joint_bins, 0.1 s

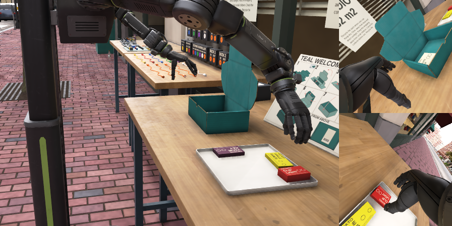R joints 83 49 -118 68 61 -71 118, 561 -472 917, 0 1 -100, 11 -99 -1, 54, tips 12 6 105, 18 73 105, 4 73 105, -10 74 102, -23 73 92. L joints 72 72 -110 124 3 -31 79, 457 218 952, 24 -11 -97, -88 40 -26, 81, tips 13 10 103, 18 -88 105, 3 -90 105, -11 -90 102, -24 -88 86. Torso joints 824. Base. Camera 22 -1236 1236, 24 93 -29, 97 -24 1

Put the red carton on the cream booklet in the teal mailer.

128 128 129 127 128 128 127 170 128 128 128 128 128 128 128 128 128 128 128 128 128 128 128 128 128 128 128 128 128 128 254 128 128 128 128 128 128 128 128 128 128 128 128 128 128 128 128 128 128 128
